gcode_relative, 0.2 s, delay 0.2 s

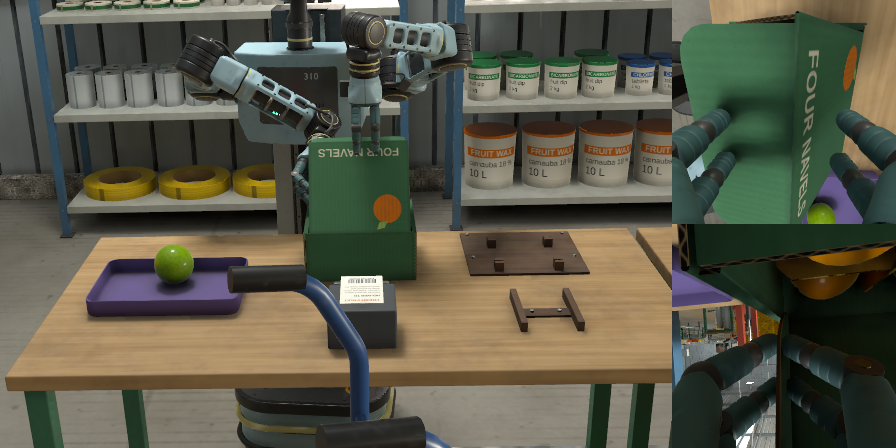R 520 92 150, 93 2 -38, 0 100 7, 0, tips 19 -9 130, 19 5 129, -19 8 129, -19 -6 129. L 520 204 265, -5 -1 -100, 99 10 -5, 75, tips 19 45 131, 19 -46 131, -19 -46 131, -19 45 131. Base. Camera 2316 378 792, -92 -12 -36, -12 99 -3

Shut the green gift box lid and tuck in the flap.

T2 G91 G1 X6.3 Y1.1 Z-13.3 A-0.4 B6.7 C-0.1 S74.5
T2 M100 (middle) 0.0 1.2 -0.3
